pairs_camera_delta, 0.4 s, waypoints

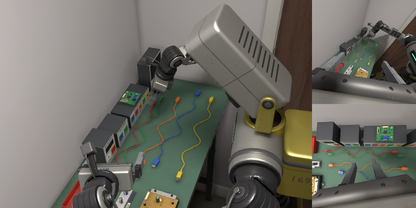R -17 -25 1377, -36 66 66, 13 -66 74, 44. L -96 133 877, 11 -28 95, 99 -6 -13, 110. Base. Camera 1071, -6 -75 -66

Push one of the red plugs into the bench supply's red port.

R: position x=-31 y=+53 z=-18 rotation rx=-0.9 ry=-10.4 rz=-14.6 grip=+1 | L: position x=+0 y=+0 z=+0 | base forward=+0 left=+0 turn_left=+0.0
